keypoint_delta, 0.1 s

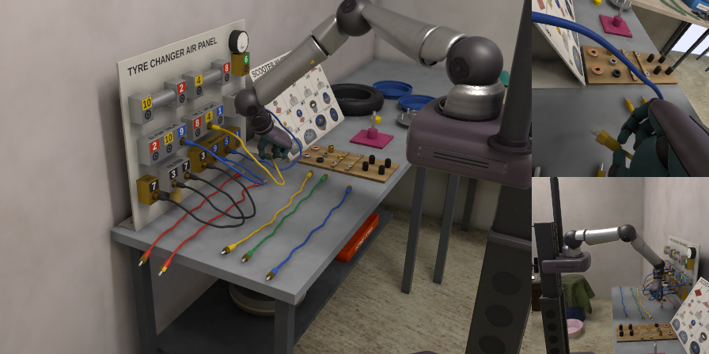R 22 743 1600, -17 97 16, 92 9 39, 1, tips 17 34 107, 19 56 109, 6 45 62, -10 42 56, -22 42 51. Base. Camera 1616, 0 45 89, 100 -1 0

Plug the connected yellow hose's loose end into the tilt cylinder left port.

R510465475502499510495499504t502516490i503484489m500500500r500500501l500500500 B500500500
